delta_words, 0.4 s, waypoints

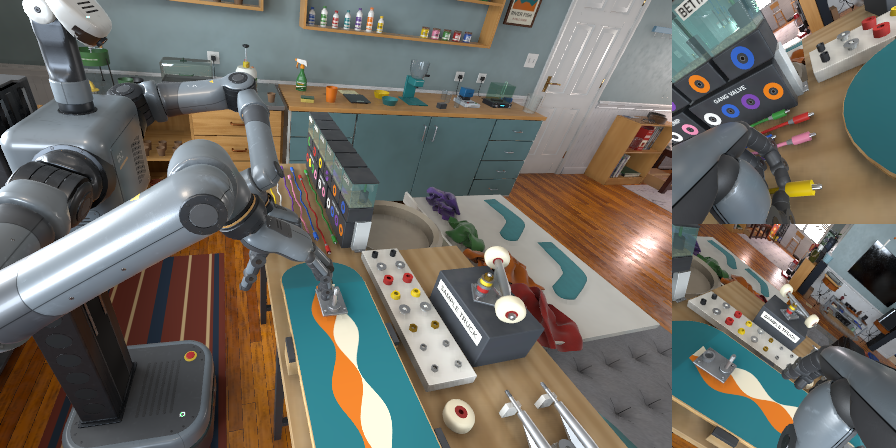R -34 395 406, 0 100 -1, 98 0 21, 96, tips 17 -13 122, 29 106 123, 6 107 125, -18 107 121. L -65 615 776, 5 100 -7, -79 0 -61, 0, tips 16 -36 106, 24 -53 108, 6 -44 70, -13 -40 62. Base. Camera 1570, 7 56 82, 99 -12 0

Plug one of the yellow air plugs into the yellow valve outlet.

R up 1 tipaway 0t500500500 L up 36t502496499i500504499m500500495r500499496 B500500500
